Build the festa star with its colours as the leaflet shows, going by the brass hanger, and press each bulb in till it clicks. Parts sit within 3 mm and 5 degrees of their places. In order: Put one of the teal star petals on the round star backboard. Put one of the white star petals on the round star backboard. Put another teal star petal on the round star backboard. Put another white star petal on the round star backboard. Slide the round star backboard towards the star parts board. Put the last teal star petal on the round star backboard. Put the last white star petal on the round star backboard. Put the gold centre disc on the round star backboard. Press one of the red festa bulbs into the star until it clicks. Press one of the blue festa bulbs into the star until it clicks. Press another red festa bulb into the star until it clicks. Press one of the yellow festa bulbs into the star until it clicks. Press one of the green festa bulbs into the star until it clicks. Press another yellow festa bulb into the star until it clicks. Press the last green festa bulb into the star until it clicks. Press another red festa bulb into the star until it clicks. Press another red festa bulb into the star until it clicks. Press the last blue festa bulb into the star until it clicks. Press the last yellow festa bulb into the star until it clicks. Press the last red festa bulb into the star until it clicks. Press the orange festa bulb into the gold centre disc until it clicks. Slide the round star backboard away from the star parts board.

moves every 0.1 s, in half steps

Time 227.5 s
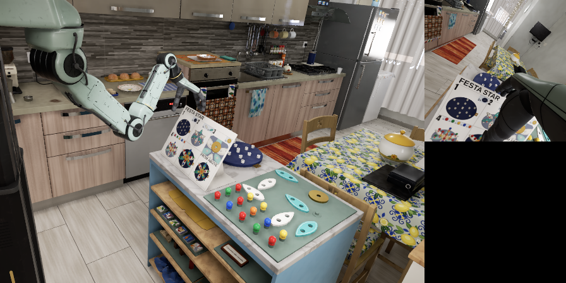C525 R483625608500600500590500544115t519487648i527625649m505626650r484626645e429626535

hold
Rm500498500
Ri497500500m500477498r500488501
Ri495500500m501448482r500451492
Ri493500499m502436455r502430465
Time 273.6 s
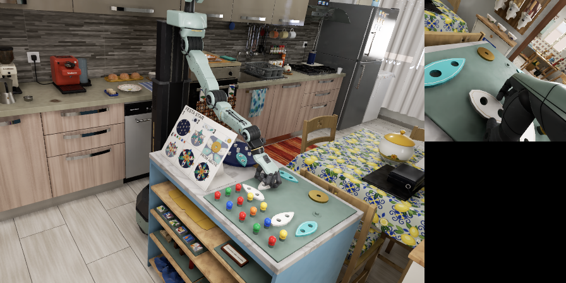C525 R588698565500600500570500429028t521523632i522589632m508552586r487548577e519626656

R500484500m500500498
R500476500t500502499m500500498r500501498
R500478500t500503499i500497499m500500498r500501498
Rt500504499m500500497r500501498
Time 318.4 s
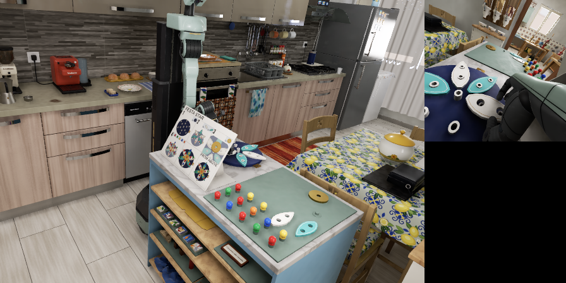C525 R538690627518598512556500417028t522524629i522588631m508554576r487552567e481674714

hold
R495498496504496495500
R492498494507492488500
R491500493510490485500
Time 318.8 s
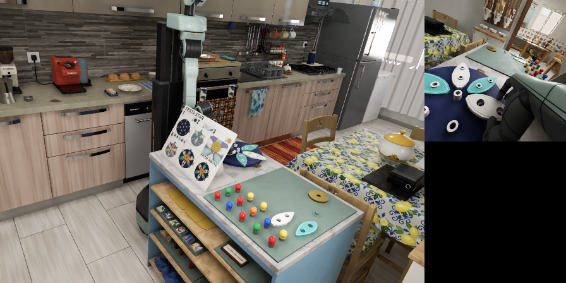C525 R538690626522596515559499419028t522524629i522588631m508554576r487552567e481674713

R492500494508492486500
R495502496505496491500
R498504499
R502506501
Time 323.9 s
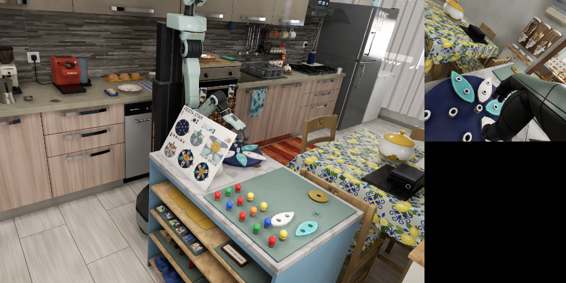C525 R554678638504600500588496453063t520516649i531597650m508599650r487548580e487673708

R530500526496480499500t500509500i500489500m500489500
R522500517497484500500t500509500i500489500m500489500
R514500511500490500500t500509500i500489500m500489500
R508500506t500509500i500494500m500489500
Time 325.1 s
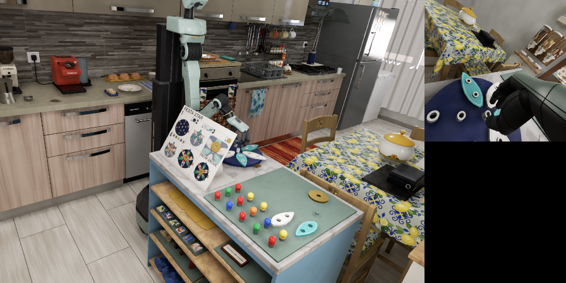C525 R558683642504600498593495463027t520533649i531579650m508579650r487548580e488677708

R500524500e500526500
hold
hold
hold
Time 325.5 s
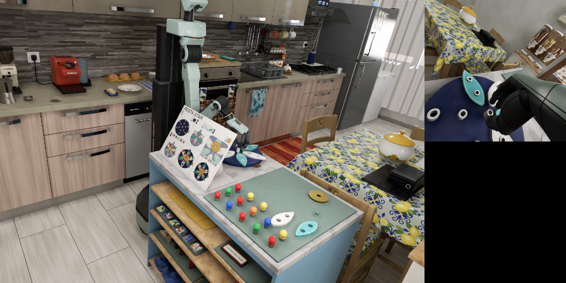C525 R558685642504600498593495463027t520533649i531579650m508579650r487548580e489680708

R500502500
hold
R500504500
R500514500
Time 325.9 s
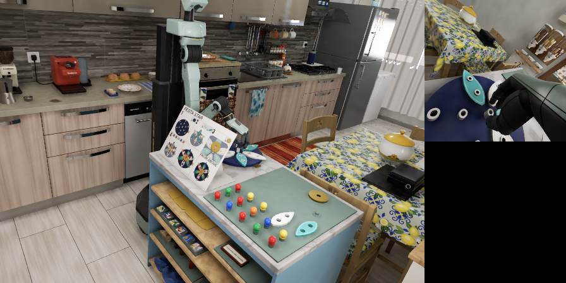C525 R558686642504600498593495463027t520533649i531579650m508579650r487548580e488680708

R500522500
R500522500
R500518500
R500514500
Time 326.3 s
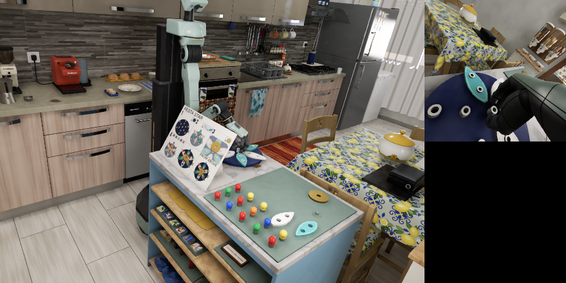C525 R558690642504600499593496463027t520533649i531579650m508579650r487548580e487681711

R500510500
hold
hold
Rt500502500i500496500m500497500
Rt500505500i500494500m500495500
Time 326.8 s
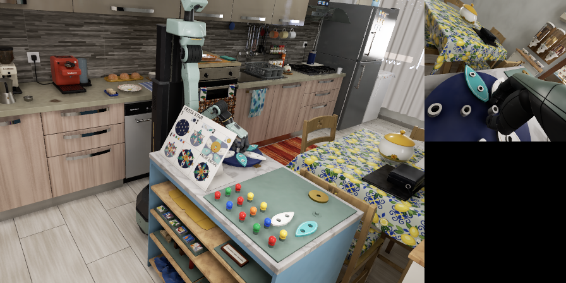C525 R558691642504600498593496463026t520533649i531578650m508578650r487548580e487681711

Ri500494500m500494500
Rt500505500i500494500m500494500
Rt500505500i500494500m500494500
Rt500505500i500493500m500494500
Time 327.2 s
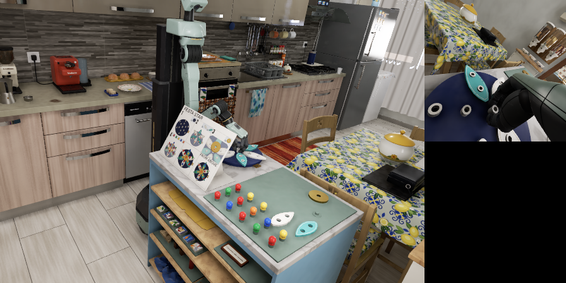C525 R558691642504600498593496463013t520538649i531571651m508571650r487548580e487681711

Rt500506500i500498500m500497500
Rt500504499i499496499m500498499
Rt501517494i498491496m500492496r500500498
Rt503529488i497484493m499486492r500500496
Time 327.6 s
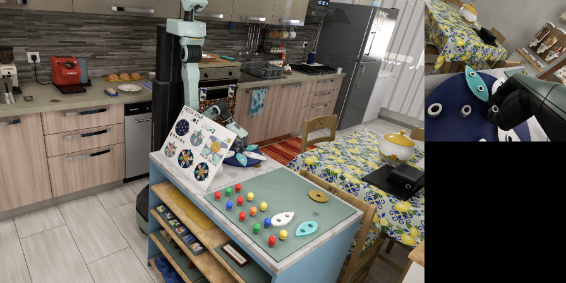C525 R558691642504600499593496463008t520542649i531568650m508568650r487548578e487681711

R500500500t504534485i496481492m499484491
R500494500r500500496
R500488500t503533485i496481492m500485492r500500497
R500480500498498499500r500500497
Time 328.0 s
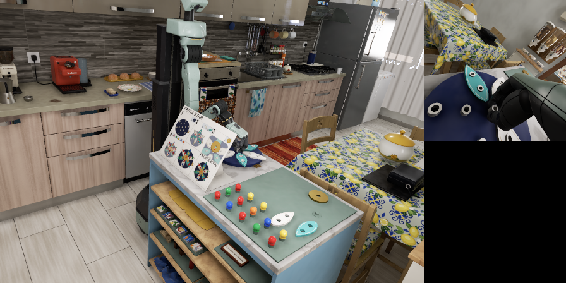C525 R558691642504600499593496463006t521543648i532568650m509567649r487548574e487681711

R500472500r500501497
R500468500
R500462500r500501497
R500466500
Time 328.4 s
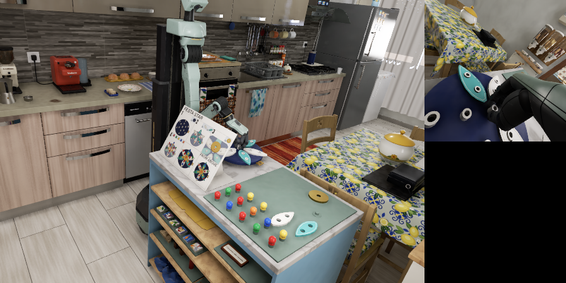C525 R558685642504600498593495463006t520543648i533567650m510569650r487550570e488680709

R500476500t504532486m497483491r500501497
hold
R499490502
Rm497482491r500501499
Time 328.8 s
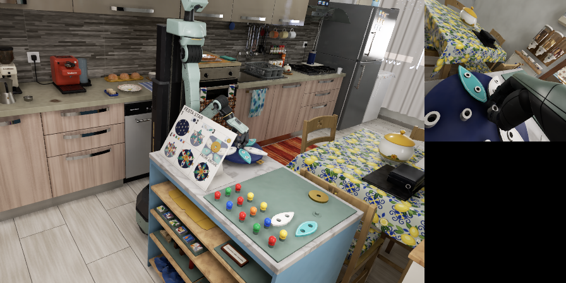C525 R558684642504600498593495463006t520543648i533567650m510568650r487550568e489680708

hold
R500492500
R501490498498500499500
R503490492497502498500
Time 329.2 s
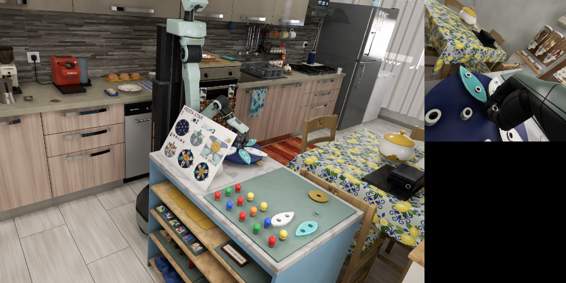C525 R559684641505600497593495463005t520543648i533567650m508568650r487551567e489680707

R507490488495504496500
R512492481495504496500t506532486i494481492
R515490474497506498500
R519490466497508498500
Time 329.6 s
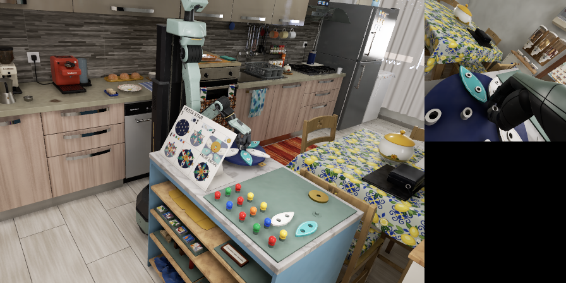C525 R562684636506600495591492459005t520543648i532568650m508567650r487551567e490679706

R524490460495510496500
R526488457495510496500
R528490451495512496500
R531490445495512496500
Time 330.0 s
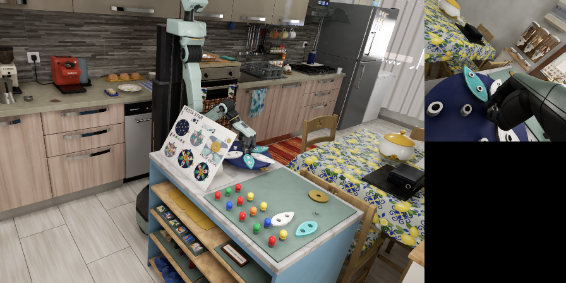C525 R568684625507599492587490452005t521543648i532568651m508566650r487551567e494677700

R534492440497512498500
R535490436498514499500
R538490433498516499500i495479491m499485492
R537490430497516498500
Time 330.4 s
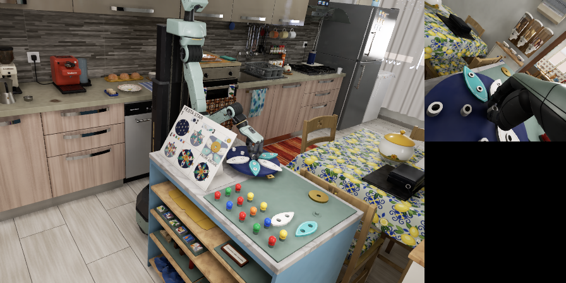C525 R577683610507599491581489443005t522544648i532568651m507566650r487551567e501673691

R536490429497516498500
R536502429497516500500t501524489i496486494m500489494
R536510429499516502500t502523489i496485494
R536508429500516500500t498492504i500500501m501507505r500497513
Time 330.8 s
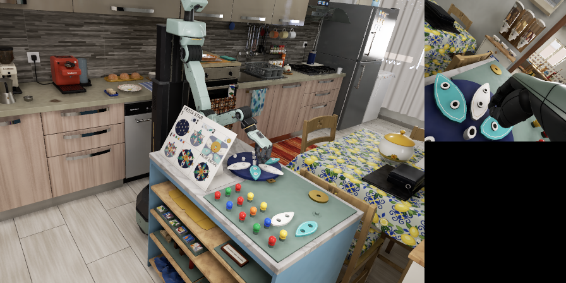C525 R585683593506599490574489433000t521554645i530564650m507557645r487551568e509665681

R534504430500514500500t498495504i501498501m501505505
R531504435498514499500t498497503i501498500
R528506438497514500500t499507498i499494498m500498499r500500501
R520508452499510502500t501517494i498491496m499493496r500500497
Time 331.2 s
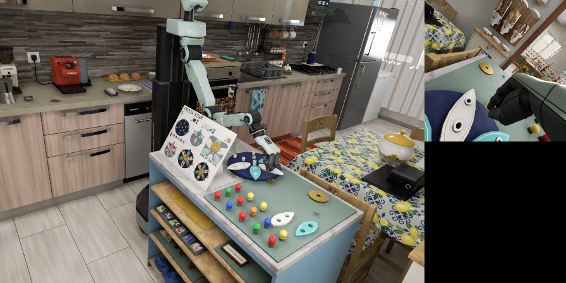C525 R592683579505599489567489426000t520550648i531562650m508561649r487548579e517655672

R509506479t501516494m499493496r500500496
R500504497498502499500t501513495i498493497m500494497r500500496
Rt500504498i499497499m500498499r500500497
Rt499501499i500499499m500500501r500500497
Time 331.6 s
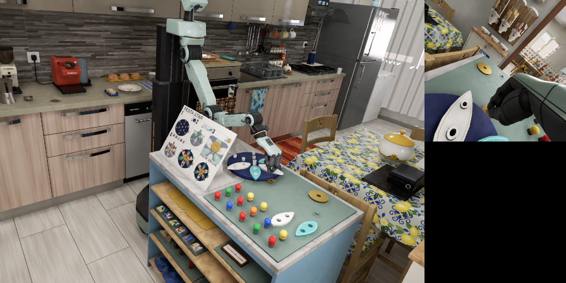C525 R593683577505599488566488425000t520551648i531562650m508560649r487548574e518654670

Rt500501499i500499499r500500497
R500500500i500499500r500501498
R498498506500498500500t500499500i500501501m500502500r500501500
R493498515500496500500t499492501i500508501m500510501r500500504
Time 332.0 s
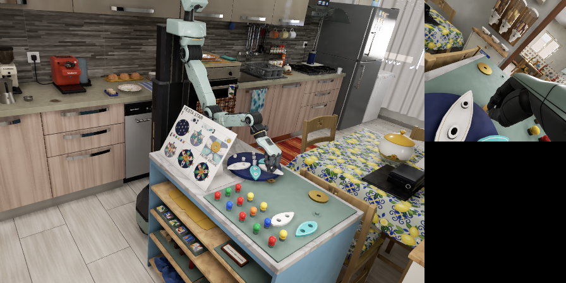C525 R592683578505599488566488426000t520549648i531563650m508562650r487549572e518654671

R486498527503494500500t499486500i500509499m500517501r500499507
R478498541503490500500t499486500i500513499m500514500r500499507
R472498555503488500500t500492500i500510500r500500504
R468498564504486501500
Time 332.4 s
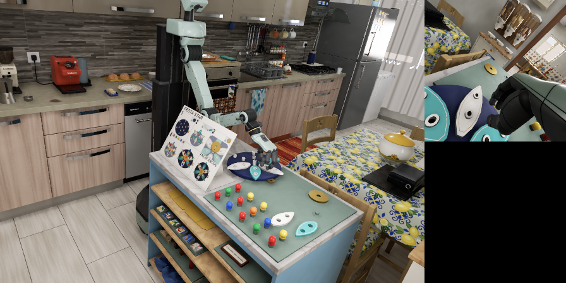C525 R587682588507599490572488431023t519535648i531577650m508577650r487548580e513660676

R467502568507484501500
R467506568507482501500
R469508562506484499500
R472508555506486499500
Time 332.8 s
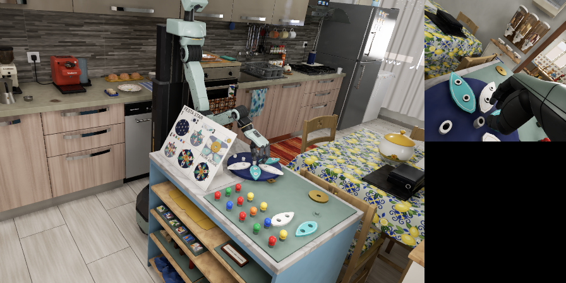C525 R580684603508599494579490440024t519535648i531578650m508578650r487548580e506667683

R479506542504490501500
R486504527503494502500
R494504513503496502500
R499502504
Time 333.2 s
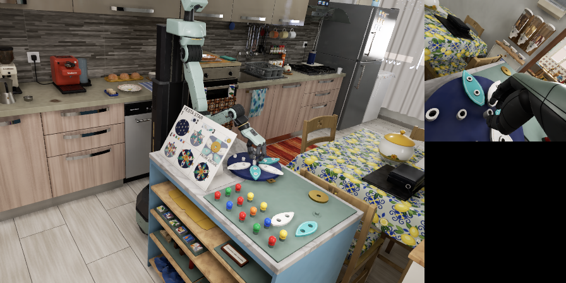C525 R578684608507600496582492444024t519535648i531578650m508578650r487548580e504670687

hold
hold
R500510500
R502520501
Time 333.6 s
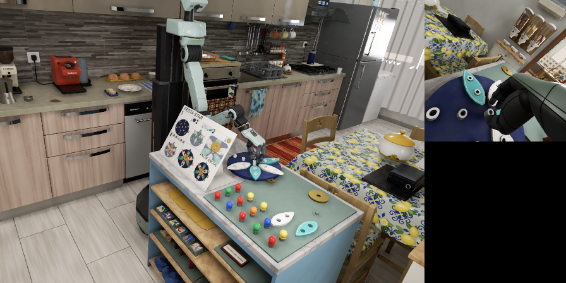C525 R578686608507600496582492444024t519535648i531578650m508578650r487548580e503670687

R502524501498500499500
R500522500
R500516500
R500510500
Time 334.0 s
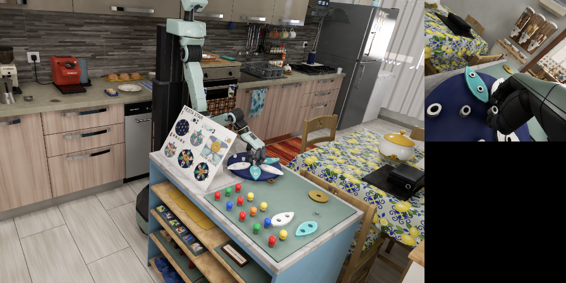C525 R578690608508600496582491444024t519535648i531578650m508578650r487548580e502671689

hold
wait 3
Rt500503500i500496500m500496500
Rt500504500i500495500m500495500
Rt500505500i500494500m500495500
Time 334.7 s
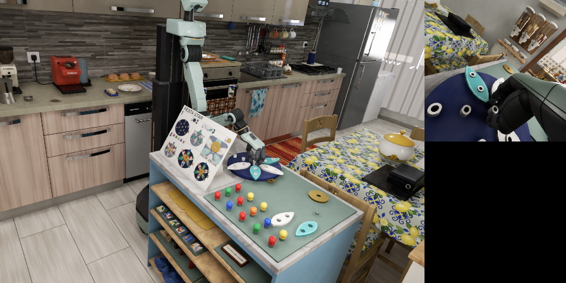C525 R578690608508600496582491444019t519536649i531575650m508575650r487548580e502671689

Rt500504500i500494500m500495500
Rt500504500i500494500m500495500
Rt500505500i500494500m500495500
Rt500501500i500499500m500495500
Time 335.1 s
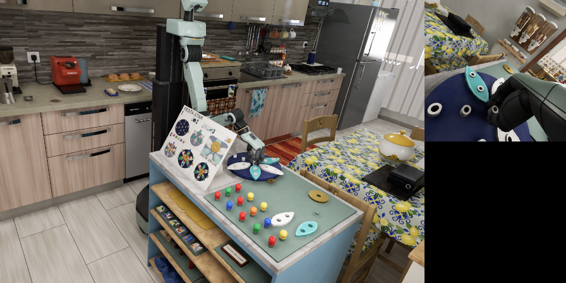C525 R578690608508600496582491444011t519539649i531569651m508569650r487548580e502671689

Rt501507498i499496498m500497498r500500499
Rt502521493i497490496m500492495r500500497
Rt504533486i496484493m499487492r500500496
R500500500t504534485i496483493m499486493r500500496
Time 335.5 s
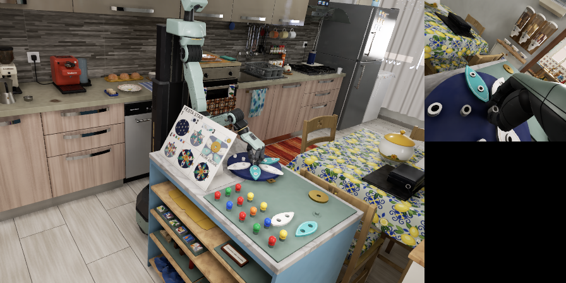C525 R578690608507600496582491444007t520542648i530568650m508567649r487548577e502671689

R501496498t504534486i497482493m499485493r500500496
R501490498t504533486r500500497
R501484498r500500497
R501478498r500501497
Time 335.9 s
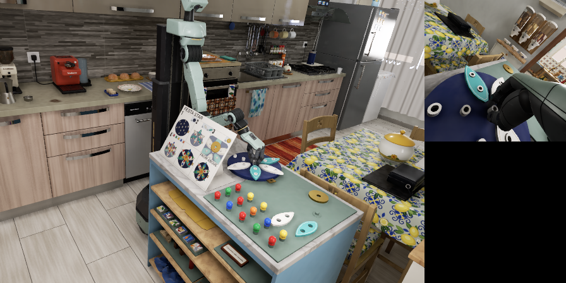C525 R578690608507600496582492443005t520542648i532567650m508566649r487548572e502671689

R502474501
R499476502i495482492r500501497
R499476502
hold
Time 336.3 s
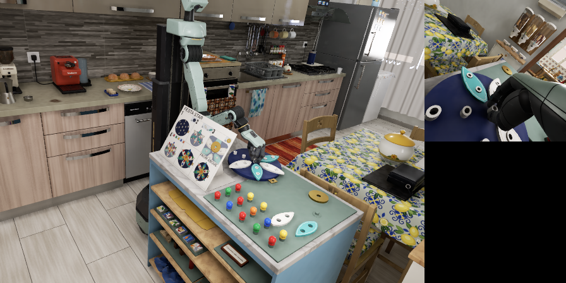C525 R578686608508600496582491444005t520543648i533567650m508567650r487550569e503671688

R500488500t503532486m499486492r500501498
hold
R500490500
R500490497498500499500
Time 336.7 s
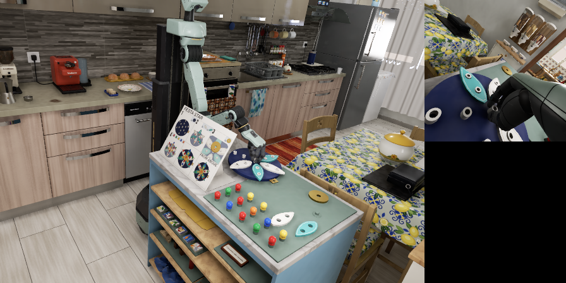C525 R578686608507600496582491444005t519543648i533567650m507567650r487551567e503670687

R502490494496502499500
R504490488494502498500
R508490483495502496500
R509490479495504496500i494481492m500485491r500501500
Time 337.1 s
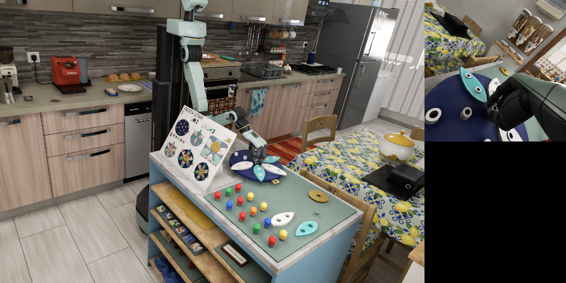C525 R580686604509599493581489443005t519543648i533567650m507567650r487551567e504670687

R510490475494506498500
R514490470494506498500
R517488465495506496500
R517490462497508498500
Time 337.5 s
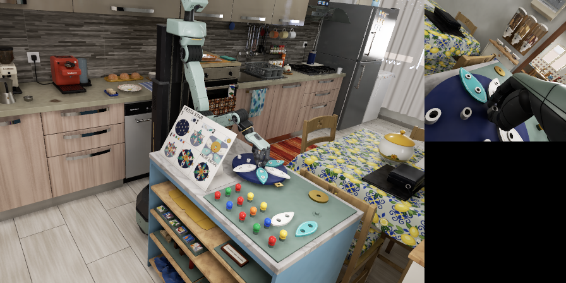C525 R583686597510599489578486439005t519543648i532567650m507567650r487551567e506668684

R518490458498508499500
R519490456498508499500
R519490454498508499500
R522490453498508499500
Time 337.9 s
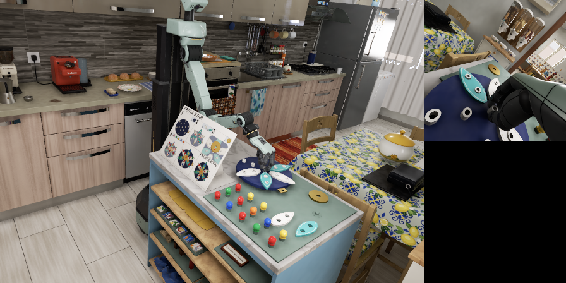C525 R588686586509599489574486434005t519543648i532567650m507567650r487551567e511662677

R520488452497510500500
R520488455497510500500
R520488455498508499500
R519488456497508498500
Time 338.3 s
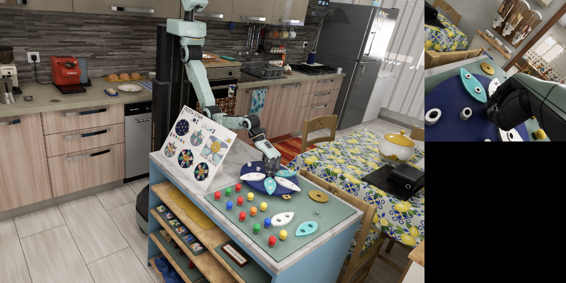C525 R593686575508599489570487430005t519543648i532567650m507567650r487551567e516654670

R517490460497508498500
R516492464498506499500
R516490467498506499500
R514490470498506499500t505531487i494480491
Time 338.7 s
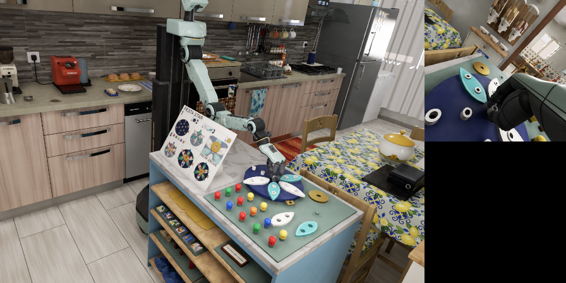C525 R597687567507599489566487426005t519543648i532567650m507567650r487551567e520647664

R511490476496504499500
R508490481496504499500
R504490488
R502490494498502499500
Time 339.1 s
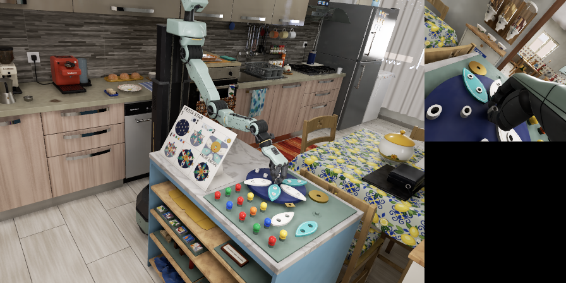C525 R599688563507599487564486425006t520543648i530568651m507566649r487551567e523642661

R501488496
hold
Rt504532486m500486493
hold
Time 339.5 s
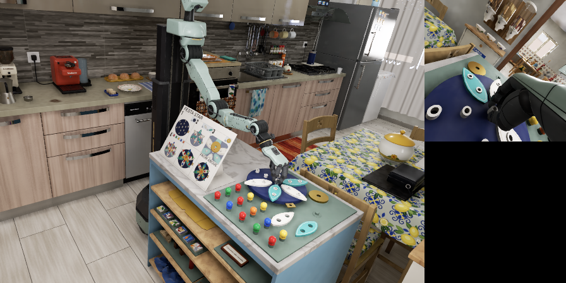C525 R599687562507599487564485425006t520543648i530568651m507566649r487551567e523641660

hold
hold
hold
R498486503
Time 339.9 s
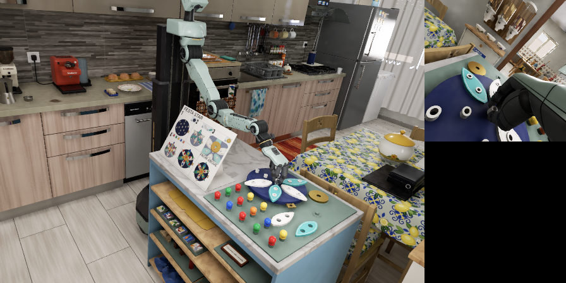C525 R599687562507599487564485425006t520543648i530568651m508566650r487551567e523641660

hold
hold
hold
R499492502500498497500
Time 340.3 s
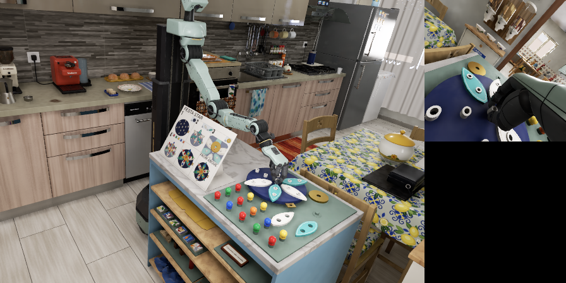C525 R599687562507599487564485425006t520542648i530568651m508566650r487551567e523641660

R500496500501496496500
R500498500500496497500
R499496502
R499496504
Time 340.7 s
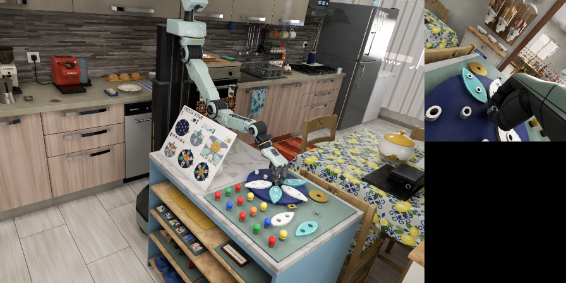C525 R599689562509599487566485426006t520542648i530568651m508566650r487551567e522641660

hold
hold
R499498502t501517494i499489496m500493496
R499496502t499500500i500499500m500499500
R499492502t500499500i500501500m500501500
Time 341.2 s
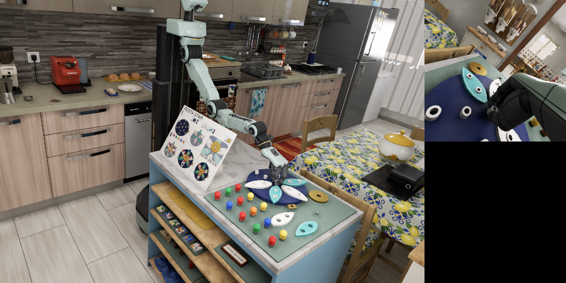C525 R599688562509599487565484426008t520541649i531569651m508567650r487551567e522641660

R499488502i499501500
R498482503t500501499m500501499
R499478502t500500499i499501499
R499486502t500496500i499505500m500505500r500500501
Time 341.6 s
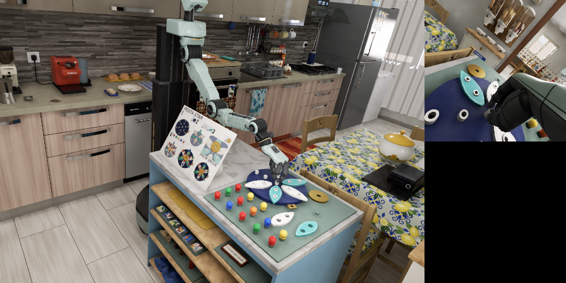C525 R599684562510599487565484426010t520540648i530570651m508568650r487551567e522641660

Rt500493500i500508499m500509500r500498506
R500502500t500495500m500508500r500497508
Rt500498500r500497508
Ri501501500r500499506
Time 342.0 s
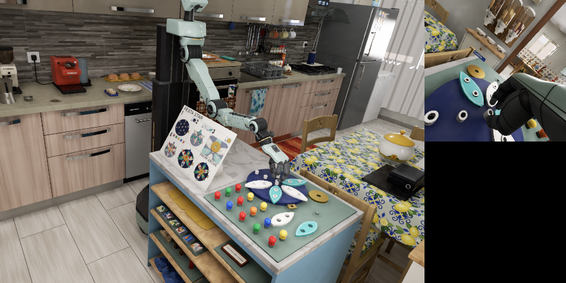C525 R599684562509599487565484426024t519534648i530578650m508577650r487548575e522641660

R499492502r500500504e500492500
R500480500e500478500
R500466500e501464498
R499454502r500500501e501458498
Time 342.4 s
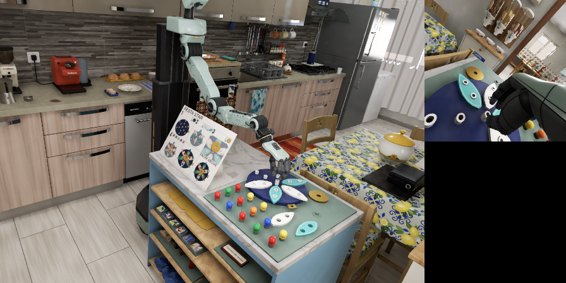C525 R599679562509599487566484426024t519534648i531578650m508577650r487548579e522636660

R499444502e501454498
R500450500e501454498
R500454500e501454498
R500456500e501456498
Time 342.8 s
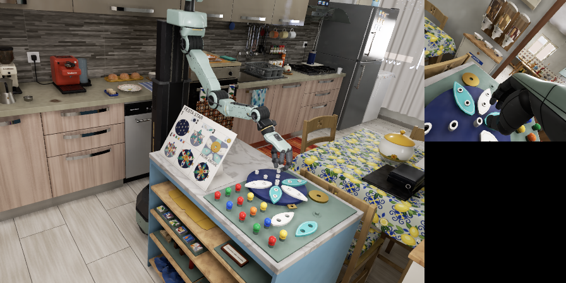C525 R599668562509599487566484426024t519534648i531578650m508577650r487548580e522626660

R500456500e501456498
R500458500e500456500
R500456500e500456500
R500456500e500456500
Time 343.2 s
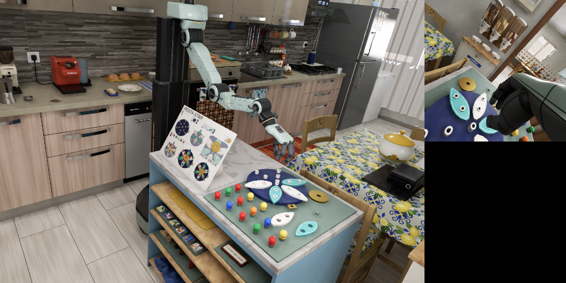C525 R599658562509599487565484426024t519534648i531578650m508577650r487548580e522616660

R500464500e500458500
R500478500e500466500
hold
R500498500
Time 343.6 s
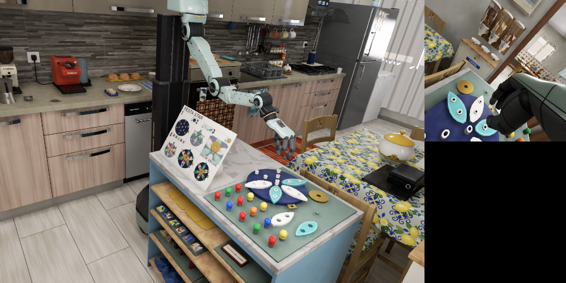C525 R599653562509599487566484426024t519534648i531578650m508577650r487548580e522609660

hold
hold
hold
hold
Rt500495501i500507502m500496497
